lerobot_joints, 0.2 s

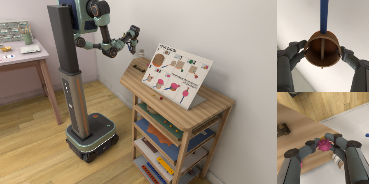R joints 9 -4 111 10 -110 -58, 477 -164 1021, 16 24 -96, 44 85 29, 7, tips 0 -12 145, 12 11 146, -12 12 146. L joints 5 -4 72 125 -56 160, 580 49 1100, 65 -66 39, 76 60 -24, 65, tips 0 42 146, 12 -40 147, -12 -41 146. Torso joints 879. Base. Camera -715 -1265 1544, 65 55 -52, 66 -75 3
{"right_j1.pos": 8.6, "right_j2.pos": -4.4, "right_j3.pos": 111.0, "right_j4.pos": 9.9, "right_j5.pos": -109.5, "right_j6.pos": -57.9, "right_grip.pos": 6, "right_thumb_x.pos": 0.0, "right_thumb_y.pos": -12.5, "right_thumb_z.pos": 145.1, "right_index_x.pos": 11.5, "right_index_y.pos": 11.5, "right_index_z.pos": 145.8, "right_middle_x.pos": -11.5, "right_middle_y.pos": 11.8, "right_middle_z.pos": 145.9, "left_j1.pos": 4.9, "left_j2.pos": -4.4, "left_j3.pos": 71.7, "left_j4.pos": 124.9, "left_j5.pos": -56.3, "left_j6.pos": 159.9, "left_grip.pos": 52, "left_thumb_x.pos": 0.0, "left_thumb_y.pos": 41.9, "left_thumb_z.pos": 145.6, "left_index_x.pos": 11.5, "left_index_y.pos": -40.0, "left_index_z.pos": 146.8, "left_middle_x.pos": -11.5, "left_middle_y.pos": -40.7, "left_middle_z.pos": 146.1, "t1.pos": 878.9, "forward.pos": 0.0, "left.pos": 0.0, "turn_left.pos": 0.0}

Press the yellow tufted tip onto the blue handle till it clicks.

{"right_j1.pos": 8.6, "right_j2.pos": -4.5, "right_j3.pos": 111.0, "right_j4.pos": 9.8, "right_j5.pos": -109.6, "right_j6.pos": -57.9, "right_grip.pos": 0, "right_thumb_x.pos": 0.0, "right_thumb_y.pos": -5.0, "right_thumb_z.pos": 142.1, "right_index_x.pos": 11.5, "right_index_y.pos": 5.7, "right_index_z.pos": 143.4, "right_middle_x.pos": -11.5, "right_middle_y.pos": 4.9, "right_middle_z.pos": 142.9, "left_j1.pos": 4.9, "left_j2.pos": -4.4, "left_j3.pos": 71.8, "left_j4.pos": 124.9, "left_j5.pos": -56.3, "left_j6.pos": 159.9, "left_grip.pos": 40, "left_thumb_x.pos": 0.0, "left_thumb_y.pos": 21.8, "left_thumb_z.pos": 142.6, "left_index_x.pos": 11.5, "left_index_y.pos": -26.0, "left_index_z.pos": 145.6, "left_middle_x.pos": -11.5, "left_middle_y.pos": -24.9, "left_middle_z.pos": 143.6, "t1.pos": 878.9, "forward.pos": -1.9, "left.pos": -1.7, "turn_left.pos": -0.3}
